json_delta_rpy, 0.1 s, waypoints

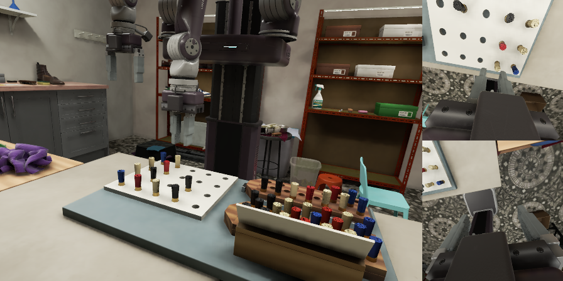R 317 -202 248, 0 0 -100, 0 -100 0, 94. L 383 45 107, 1 1 -100, 1 -100 -1, 25. Base. Camera 915 362 270, -88 -39 -25, -42 91 6

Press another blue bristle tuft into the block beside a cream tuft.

{"right": {"position": {"x": 0.1, "y": 0.2, "z": 0.0}, "rotation": {"roll": 0.0, "pitch": -0.1, "yaw": 0.0}}, "left": {"position": {"x": 2.8, "y": -53.8, "z": -20.0}, "rotation": {"roll": -0.5, "pitch": -0.2, "yaw": 0.0}}, "base": {"forward": 0.1, "left": 0.0, "turn_left": 0.0}}
